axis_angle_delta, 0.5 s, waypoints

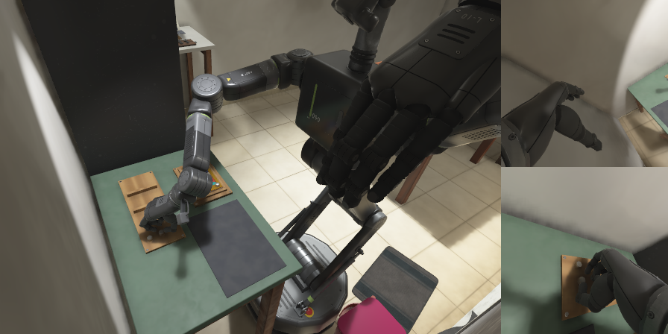R 592 -61 13, 3 -2 -100, 86 -50 3, 9, tips 17 30 106, 18 65 108, 6 43 74, -10 40 66, -22 39 60. L 456 401 577, 0 0 -100, -100 0 0, 96, tips 15 12 123, 21 -106 124, 4 -106 125, -13 -107 122, -28 -104 102. Base. Camera 689 528 756, -43 -63 -65, -85 52 6

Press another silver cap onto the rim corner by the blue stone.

right position: -0.1 0.0 -0.7; gripper: 0.7; thumb: 0.0 0.2 0.0; index: 0.0 -0.3 0.0; middle: 0.0 0.0 0.0; ring: 0.0 0.0 0.0; little: 0.0 0.0 0.0
left position: 0.0 0.0 0.0
base: 0.0 0.0 0.0
